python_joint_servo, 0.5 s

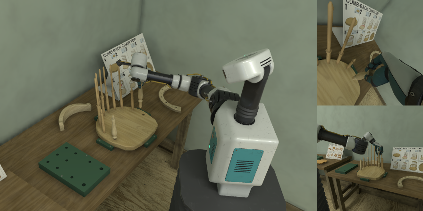R joints 8 66 89 29 -103 87, 344 -670 247, -11 2 -99, -10 -99 -1, 7, tips 15 30 124, 24 51 125, 6 54 125, -11 43 56, -22 42 51. Torso joints 348. Base. Camera 348 838 1244, -6 -80 -60, -99 -1 12
arm.servo_j([0.146, 1.159, 1.561, 0.514, -1.802, 1.514])
arm.gripper.move(0.007)
arm.move_thumb(0.015, 0.030, 0.124)
arm.move_index(0.024, 0.051, 0.125)
arm.move_middle(0.006, 0.054, 0.125)
arm.move_ring(-0.011, 0.043, 0.056)
arm.move_little(-0.022, 0.042, 0.051)
torso.move(0.348)
base.move(0.000, 0.000, 0.000)

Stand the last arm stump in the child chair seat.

arm.servo_j([0.089, 1.115, 1.482, 0.480, -1.738, 1.581])
arm.gripper.move(0.000)
arm.move_thumb(0.015, 0.046, 0.119)
arm.move_index(0.023, 0.046, 0.123)
arm.move_middle(0.005, 0.043, 0.120)
arm.move_ring(-0.011, 0.043, 0.055)
